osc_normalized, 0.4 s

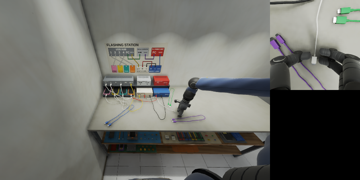R 597 -531 4, 0 0 -100, 80 -61 0, 21, tips 0 -22 159, 15 21 160, -15 22 160. Base. Camera 139 -22 754, 76 -11 -65, -15 -99 -1

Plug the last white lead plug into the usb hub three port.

[0.001, -0.002, -0.010, 0.000, 0.000, 0.000, 0.71, 0.000, 0.000, 0.000, 0.000, 0.000, 0.000, 0.000, 0.000, 0.000, 0.000, 0.000, 0.000]
